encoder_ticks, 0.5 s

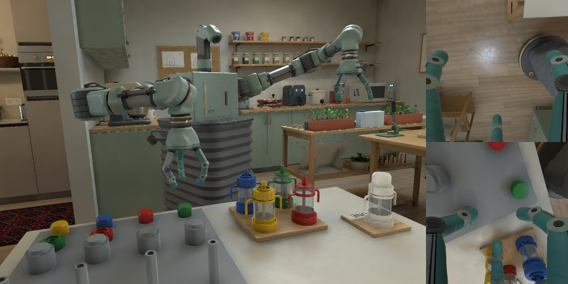R joints 72 77 -70 116 -130 114 86, 393 -417 139, 1 1 -100, -7 100 1, 63, tips 0 -39 147, 35 20 146, -34 20 146. L joints 118 47 -101 81 -119 129 -103, 526 339 336, 0 0 -100, 0 -100 0, 142, tips 0 82 147, 71 -41 147, -71 -41 147. Torso joints 319. Base. Camera 1006 -870 373, -72 67 -17, 68 73 -4
2867,2921,1254,3365,564,3346,3031,63,0,-39,147,35,20,146,-34,20,146,3391,2585,899,2965,695,3510,881,142,0,82,147,71,-41,147,-71,-41,147,319,0,0,2048

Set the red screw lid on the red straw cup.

2778,3095,1219,3261,669,3152,2659,64,0,-40,147,35,20,146,-34,20,146,3391,2584,898,2964,695,3510,881,142,0,82,147,71,-41,147,-71,-41,147,319,0,0,2048
